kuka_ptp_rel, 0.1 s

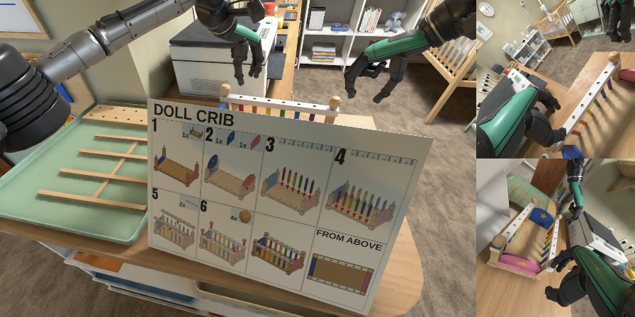R joints 104 31 -83 48 120 -76 -56, 669 -166 192, 0 5 -100, 31 95 5, 37, tips 15 21 124, 24 73 125, 6 73 125, -10 40 66, -21 39 60. L joints 103 27 -79 61 81 -63 8, 713 110 199, 2 -1 -100, -89 45 -2, 37, tips 15 -21 125, 24 -73 126, 7 -73 126, -10 -40 66, -22 -39 60. Torso joints 187. Base. Head 11 34. Camera 171 18 454, 68 16 -71, 19 -98 -4

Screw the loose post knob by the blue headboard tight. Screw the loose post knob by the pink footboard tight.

R: PTP_REL {A1 0.54, A2 -2.07, A3 -0.81, A4 -1.40, A5 -0.13, A6 0.42, A7 1.09}
R: GRIP(37.0)
L: PTP_REL {A1 -0.14, A2 1.21, A3 0.47, A4 -0.48, A5 0.75, A6 -0.16, A7 -1.93}
L: GRIP(37.1)
